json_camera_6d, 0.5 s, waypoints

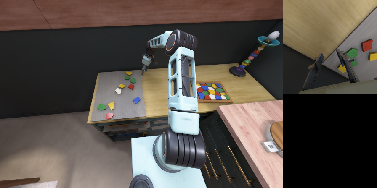R 29 -212 936, -17 48 86, -50 71 -50, 54. Base. Head -6 54. Camera 1541, 0 -58 -81
{"arm": {"position": [0.029, -0.212, 0.936], "rotation": [0.849, 0.513, -0.123, -0.501, 0.710, -0.495], "gripper": 0.054}, "base": [0.000, 0.000, 0.000], "head": [-0.099, 0.949]}

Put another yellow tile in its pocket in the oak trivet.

{"arm": {"position": [-0.112, -0.240, 0.966], "rotation": [0.795, 0.596, -0.114, -0.569, 0.667, -0.480], "gripper": 0.054}, "base": [0.000, 0.000, 0.000], "head": [-0.101, 0.946]}
